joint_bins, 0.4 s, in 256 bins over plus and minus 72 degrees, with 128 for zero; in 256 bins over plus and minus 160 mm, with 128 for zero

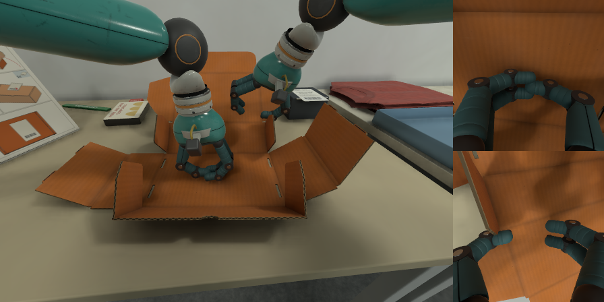R joints 76 42 -66 83 68 -57 -30, 603 -59 84, 37 33 -87, -4 94 34, 42, tips 0 -29 129, 12 30 131, -12 29 131. L joints 81 34 -80 82 83 -70 -27, 473 35 -2, -5 -12 -99, 1 99 -12, 0, tips 0 5 124, 12 1 127, -12 0 126. Torso joints 471. Base. Head 0 35. Camera 194 0 259, 82 0 -57, 0 -100 0

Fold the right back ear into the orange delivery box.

123 136 132 143 135 126 131 88 128 127 128 128 128 128 128 128 128 128 128 128 128 128 128 128 0 128 128 128 128 128 128 128 128 128 128 128 128 128 128 128
